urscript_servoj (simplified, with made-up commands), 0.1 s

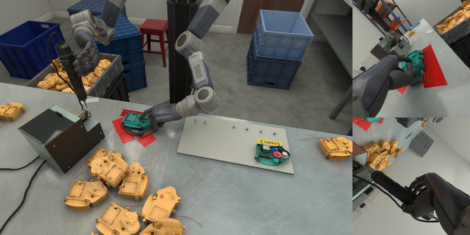R joints 63 34 -66 107 51 -37 -107, 603 -202 272, 98 -18 -11, 17 98 -11, 37, tips 20 21 125, 22 75 126, 3 72 126, -13 69 122, -27 76 109. L joints -28 46 65 53 16 -92 -104, 552 24 19, 7 -36 -93, -17 91 -37, 0, tips 32 -78 95, 29 -110 121, 5 -40 64, -10 -37 59, -22 -37 54. Torso joints 565. Base. Camera 1067 217 611, -69 -15 -71, -22 98 0
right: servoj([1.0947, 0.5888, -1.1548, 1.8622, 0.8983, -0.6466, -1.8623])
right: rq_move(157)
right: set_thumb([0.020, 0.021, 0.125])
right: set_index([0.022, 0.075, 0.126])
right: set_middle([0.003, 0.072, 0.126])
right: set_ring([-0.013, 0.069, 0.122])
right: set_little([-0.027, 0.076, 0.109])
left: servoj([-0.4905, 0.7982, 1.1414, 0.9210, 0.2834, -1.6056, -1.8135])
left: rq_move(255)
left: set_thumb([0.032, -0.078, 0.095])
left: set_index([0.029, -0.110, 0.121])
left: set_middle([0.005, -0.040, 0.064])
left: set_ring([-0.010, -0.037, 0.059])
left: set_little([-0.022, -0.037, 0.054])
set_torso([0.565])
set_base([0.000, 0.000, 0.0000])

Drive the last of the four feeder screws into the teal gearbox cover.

right: servoj([1.1052, 0.5836, -1.1648, 1.8525, 0.9129, -0.6360, -1.8839])
right: rq_move(197)
right: set_thumb([0.018, 0.031, 0.124])
right: set_index([0.022, 0.071, 0.125])
right: set_middle([0.004, 0.067, 0.125])
right: set_ring([-0.013, 0.068, 0.121])
left: servoj([-0.4971, 0.7933, 1.1329, 0.9199, 0.2647, -1.5892, -1.8107])
left: set_thumb([0.033, -0.078, 0.095])
left: set_index([0.028, -0.099, 0.125])
left: set_ring([-0.010, -0.037, 0.058])
set_base([0.000, 0.000, -0.0001])
